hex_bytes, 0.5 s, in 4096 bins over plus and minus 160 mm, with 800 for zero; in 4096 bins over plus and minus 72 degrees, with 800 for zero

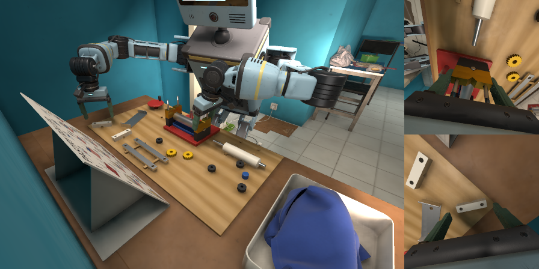R -446 404 747, 0 100 0, -98 0 -22, 95. L 10 376 647, -19 97 17, -66 0 -75, 80. Base. Camera 470, 1 55 83, 100 -2 0

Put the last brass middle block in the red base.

80080080080080080023D8067FB8148008008002AD800800800
